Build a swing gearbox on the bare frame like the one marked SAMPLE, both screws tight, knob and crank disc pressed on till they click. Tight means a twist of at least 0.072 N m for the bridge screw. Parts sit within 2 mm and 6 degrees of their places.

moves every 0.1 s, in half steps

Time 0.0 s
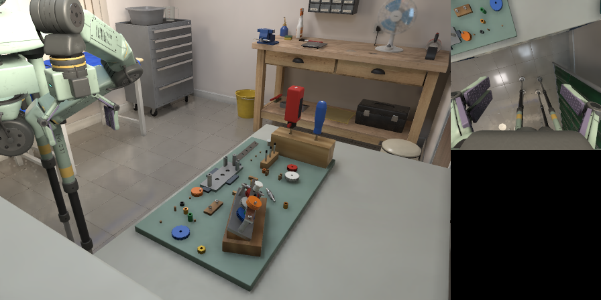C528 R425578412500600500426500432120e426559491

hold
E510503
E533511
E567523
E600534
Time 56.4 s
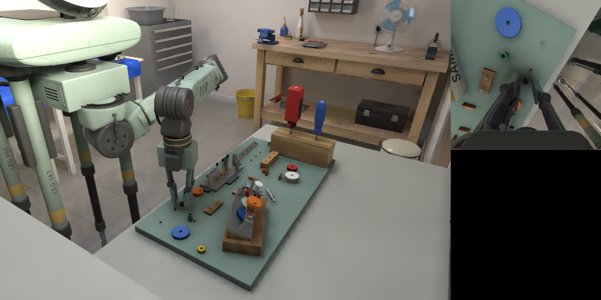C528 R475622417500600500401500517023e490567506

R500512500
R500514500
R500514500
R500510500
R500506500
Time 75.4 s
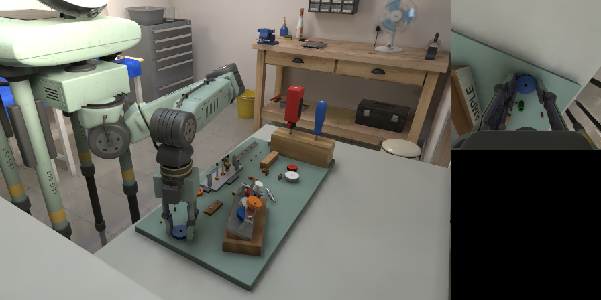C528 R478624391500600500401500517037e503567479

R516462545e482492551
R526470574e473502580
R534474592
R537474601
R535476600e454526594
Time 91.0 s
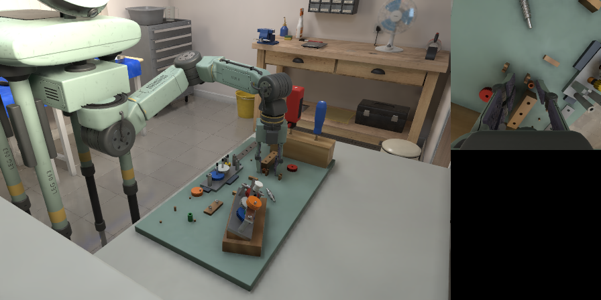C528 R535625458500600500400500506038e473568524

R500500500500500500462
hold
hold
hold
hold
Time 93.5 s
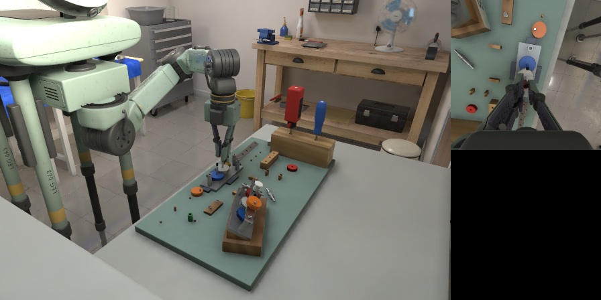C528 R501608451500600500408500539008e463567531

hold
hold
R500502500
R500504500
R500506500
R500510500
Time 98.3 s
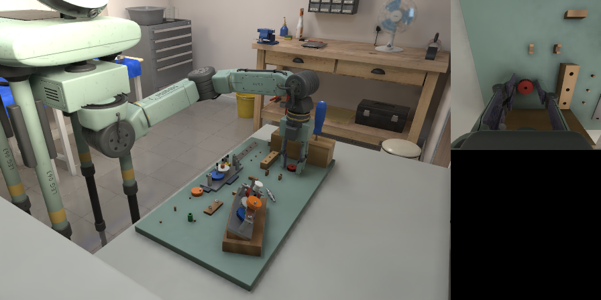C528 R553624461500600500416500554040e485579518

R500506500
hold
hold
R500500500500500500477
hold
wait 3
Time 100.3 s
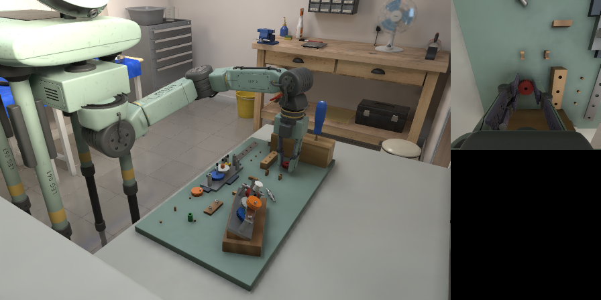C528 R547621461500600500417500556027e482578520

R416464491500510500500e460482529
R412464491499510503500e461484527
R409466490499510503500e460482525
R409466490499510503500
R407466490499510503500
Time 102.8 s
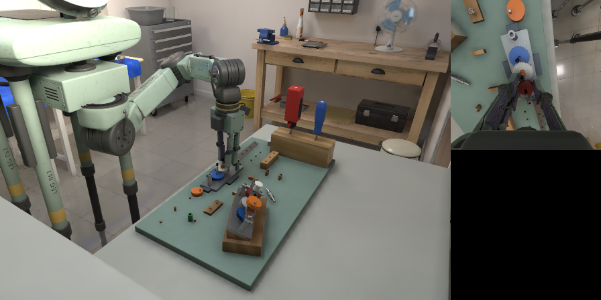C528 R504616456499600500430499571027e461571533

R500508500
R500506500
hold
hold
R500500500500500500510
hold
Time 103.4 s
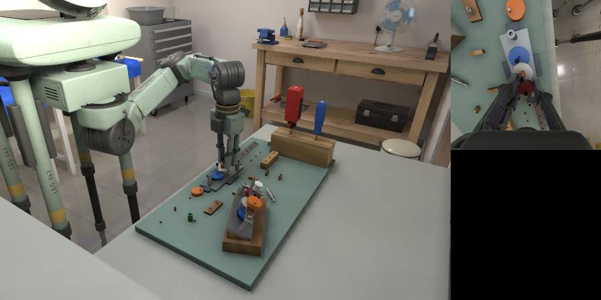C528 R504617456499600500430499571027e461571533

hold
hold
hold
hold
hold
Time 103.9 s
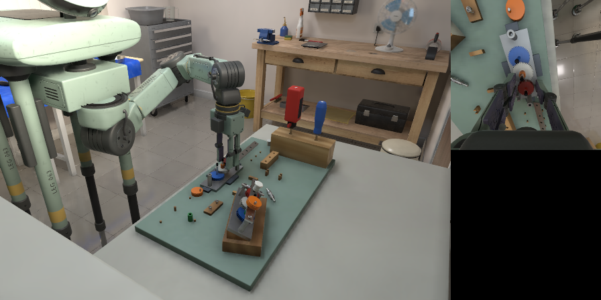C528 R504617456499600500430499571037e461571533

hold
R499480498
R496460491
R485454463e515462474
R473462433502500499486e530452462
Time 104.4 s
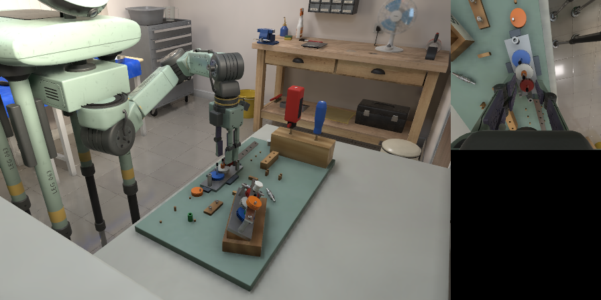C528 R502610452500600500430500571037e462567531

R464486411
R460510402e571492447
R457522396498500501500
R459526396e581504430
R457526395e583506418
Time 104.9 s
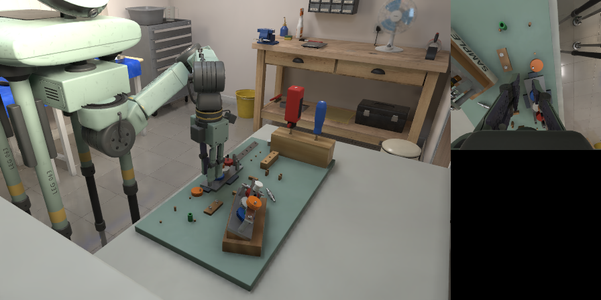C528 R492611427500600501430499571023e480561515

R458526398e582516410
R463524409e571520415
R468522422e555514423
R478518446e538516445
R486514467e530528464
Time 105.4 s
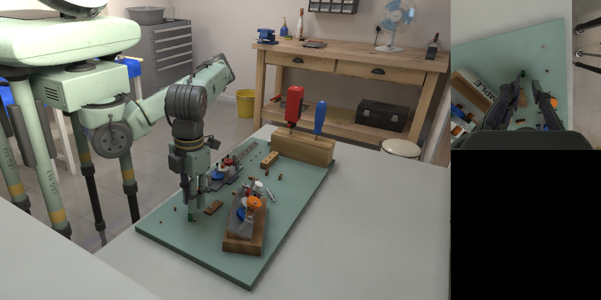C528 R483617405500600501430499571023e496565493

R493510483e521528483
R500506494
hold
hold
hold
R500508500
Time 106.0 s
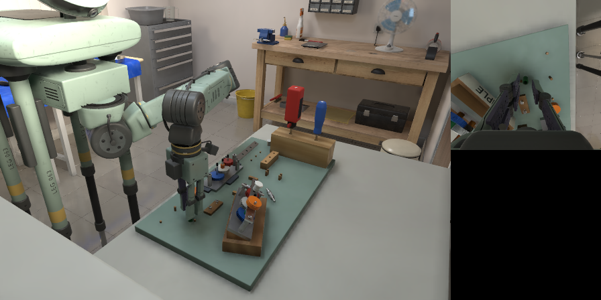C528 R482619403500600500430500571023e499568491

R500514500
R500516500
R500516500
R500512500
R500506500
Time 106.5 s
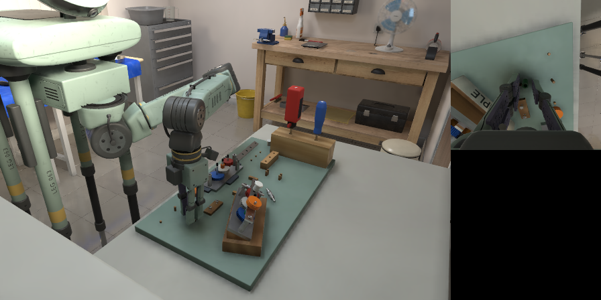C528 R482623403500600500430500571023e500570491

hold
hold
R500500500500500500477
hold
hold
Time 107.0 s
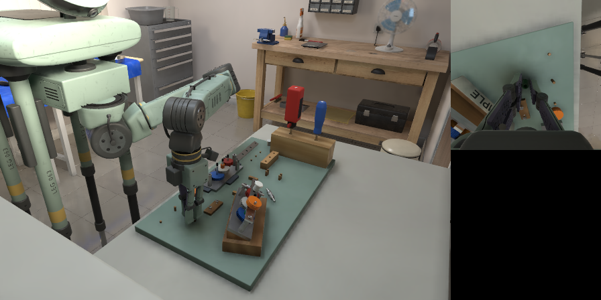C528 R482623403500600500430500571011e500570491

hold
hold
hold
hold
hold
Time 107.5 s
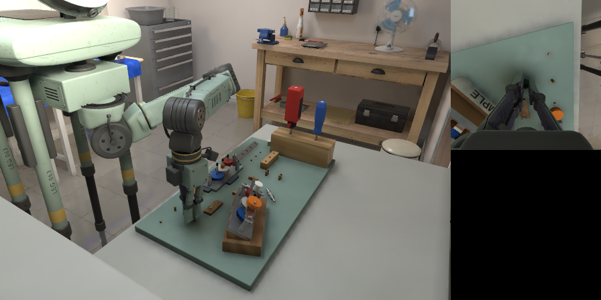C528 R482623403500600500430500571008e500570491

R504488516
R511478532500498500500
R520470554e471502562
R526468574500496500500e459506575
R531466587500496500500e452514583
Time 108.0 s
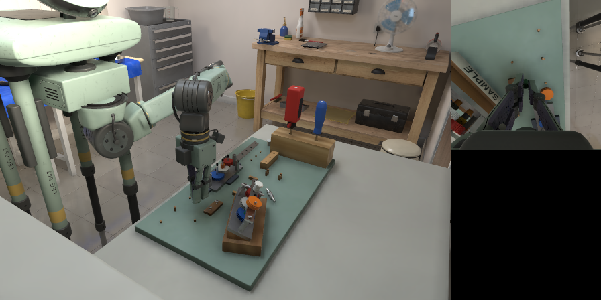C528 R487616416500600499428501570008e494571503

R533466590502496499500e447512580
R534466592503496501500e431488578
R531466591503496501500e426482572
R530470583502496499500e422474562
R525478572500496500500e433482547
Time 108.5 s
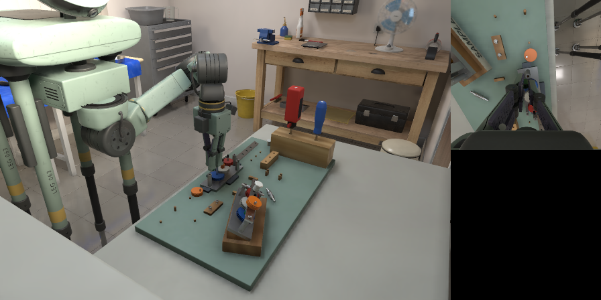C528 R495608439500600500426500567008e476570523

R518486549e458492528
R511492532502498499500
R507500517502498499500
hold
hold
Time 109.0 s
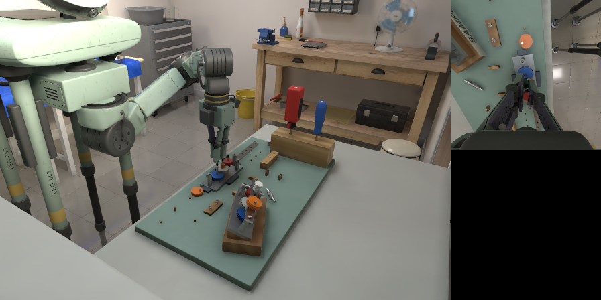C528 R497606445500600500425500566008e469570528

hold
hold
R500502500
R500506500
R500508500
R500510500
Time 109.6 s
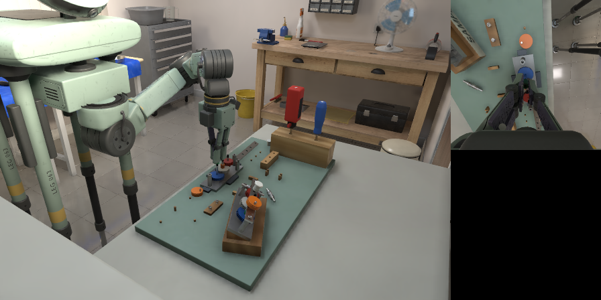C528 R497608445500600500425500566008e469570528

R500516500
R500524500
R500530500
R500532500
R500526500e499508503
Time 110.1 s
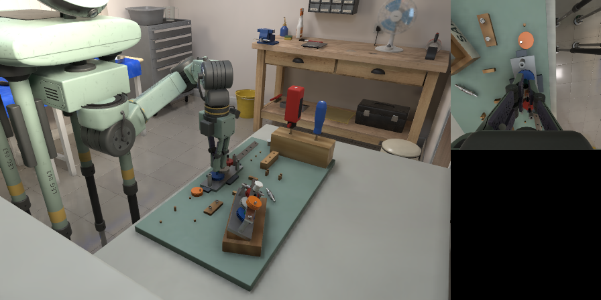C528 R497615445500600500425500566008e470574529

R500518500
R500512500
R500508500
hold
hold
R500500500501500502510
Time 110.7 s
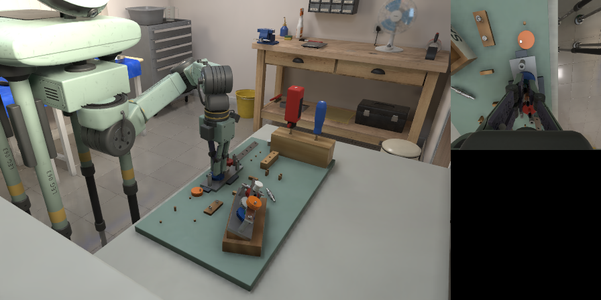C528 R497617445500600500425500566008e470575529

R500500500501500502509
hold
hold
hold
hold
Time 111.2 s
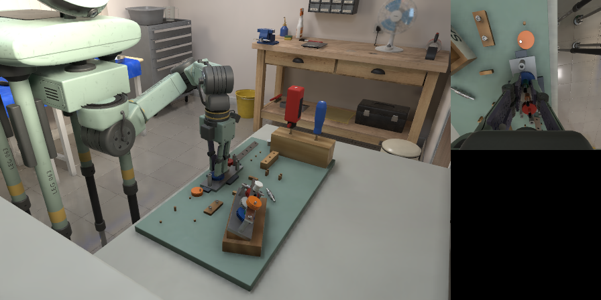C528 R497617445499600500425499566017e470575529

R500482500500506500500
R502460499500512500500
R517446493500520500500e507468484
R536446483500524500540e508446473
R561474470500526500540e530464462
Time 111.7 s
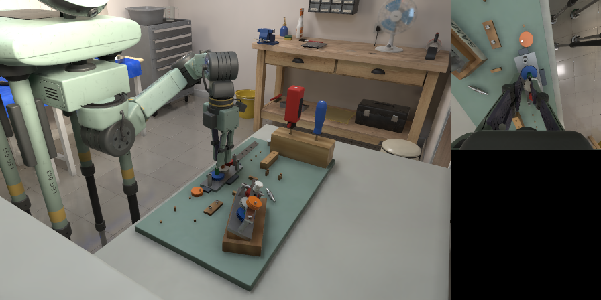C528 R501607444499600500434499575019e472568526

R582504462499526498540e553498455
R595520457499528498540e563512448
R595522457499526498539e562518446
R595520457499526498500e561520443
R589524459499526498500e553520446
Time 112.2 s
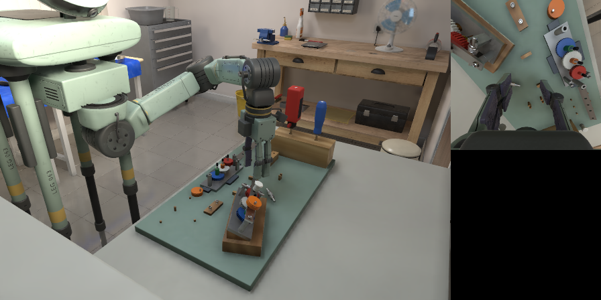C528 R525610433499600500454499589059e487570512

R570538469499526498500e540526460
R545550479499526498500e526530479
R522546491498522496500e513528495
R506532498498518496500
R500520500499512498500
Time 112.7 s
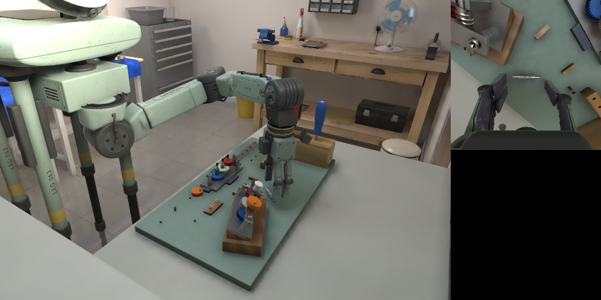C528 R535620428500600500475500597071e494577506

hold
R500504500
hold
hold
hold
R500506500
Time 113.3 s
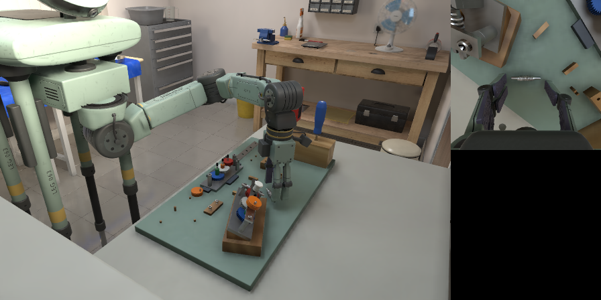C528 R535621428500600500476500597071e494578506

R497514499
R497518499
R498516501
R498512501500498500500
R500508500
